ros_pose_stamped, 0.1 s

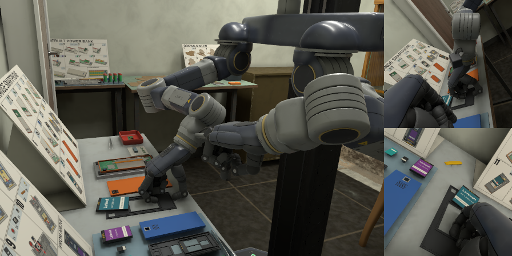R 427 146 -4, 1 14 -99, 100 -5 0, 20, tips 17 21 106, 17 69 108, 6 43 74, -10 40 66, -21 39 59. L 367 314 138, 12 -32 -94, -33 88 -34, 0, tips 21 -44 80, 17 -48 124, 6 -44 75, -10 -40 66, -22 -39 60. Base. Camera 611 757 380, -36 -88 -30, -93 36 3
right_pose: {position: {x: 0.4274, y: 0.1462, z: -0.0044}, orientation: {x: -0.724, y: -0.686, z: -0.053, w: 0.049}}
right_gripper: {position: 0.0198}
right_thumb: {thumb_x: 0.0166, thumb_y: 0.0215, thumb_z: 0.1061}
right_index: {index_x: 0.0170, index_y: 0.0693, index_z: 0.1076}
right_middle: {middle_x: 0.0061, middle_y: 0.0433, middle_z: 0.0739}
right_ring: {ring_x: -0.0096, ring_y: 0.0404, ring_z: 0.0658}
right_little: {little_x: -0.0213, little_y: 0.0395, little_z: 0.0593}
left_pose: {position: {x: 0.3669, y: 0.3143, z: 0.1383}, orientation: {x: -0.175, y: 0.969, z: -0.169, w: 0.033}}
left_gripper: {position: 0.0000}
left_thumb: {thumb_x: 0.0213, thumb_y: -0.0439, thumb_z: 0.0805}
left_index: {index_x: 0.0172, index_y: -0.0476, index_z: 0.1244}
left_middle: {middle_x: 0.0060, middle_y: -0.0435, middle_z: 0.0747}
left_ring: {ring_x: -0.0102, ring_y: -0.0402, ring_z: 0.0660}
left_little: {little_x: -0.0223, little_y: -0.0387, little_z: 0.0599}
base: {forward: 0.0000, left: 0.0000, turn_left: 0.000}

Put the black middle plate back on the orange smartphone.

right_pose: {position: {x: 0.4271, y: 0.1463, z: -0.0049}, orientation: {x: -0.724, y: -0.686, z: -0.053, w: 0.049}}
right_gripper: {position: 0.0046}
right_thumb: {thumb_x: 0.0166, thumb_y: 0.0260, thumb_z: 0.1053}
right_index: {index_x: 0.0179, index_y: 0.0637, index_z: 0.1059}
right_middle: {middle_x: 0.0061, middle_y: 0.0433, middle_z: 0.0710}
right_ring: {ring_x: -0.0096, ring_y: 0.0404, ring_z: 0.0628}
right_little: {little_x: -0.0203, little_y: 0.0395, little_z: 0.0563}
left_pose: {position: {x: 0.3669, y: 0.3141, z: 0.1385}, orientation: {x: -0.175, y: 0.969, z: -0.169, w: 0.033}}
left_thumb: {thumb_x: 0.0213, thumb_y: -0.0440, thumb_z: 0.0805}
left_index: {index_x: 0.0167, index_y: -0.0477, index_z: 0.1244}
left_middle: {middle_x: 0.0060, middle_y: -0.0435, middle_z: 0.0746}
left_ring: {ring_x: -0.0103, ring_y: -0.0395, ring_z: 0.0665}
left_little: {little_x: -0.0226, little_y: -0.0381, little_z: 0.0604}
base: {forward: -0.0001, left: 0.0000, turn_left: 0.000}
